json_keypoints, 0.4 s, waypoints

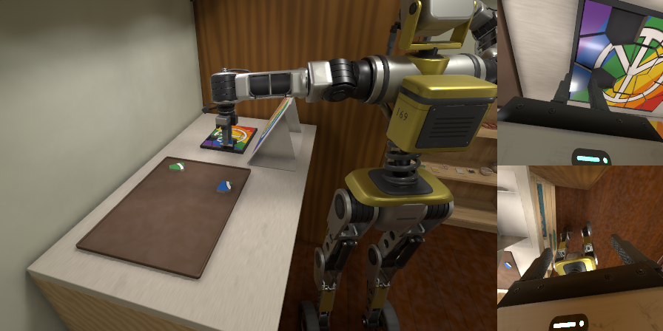R 321 -118 1258, 0 0 -100, 0 -100 0, 110. L 356 529 910, 0 0 -100, 93 -37 0, 32. Base. Camera -667 501 1441, 84 -5 -54, -6 -100 0
{"right": {"points": [320.9, -117.7, 1377.6, 320.8, -52.6, 1257.6, 320.5, -182.6, 1257.5]}, "left": {"points": [356.1, 529.8, 1029.6, 380.3, 519.8, 909.6, 332.3, 539.1, 909.5]}, "base": [0.0, 0.0, 0.000]}

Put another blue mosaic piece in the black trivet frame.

{"right": {"points": [320.8, -117.7, 1377.6, 320.7, -52.6, 1257.7, 320.4, -182.6, 1257.6]}, "left": {"points": [356.6, 528.1, 1025.5, 377.0, 520.5, 905.6, 336.7, 535.3, 905.5]}, "base": [-0.2, 0.0, 0.000]}
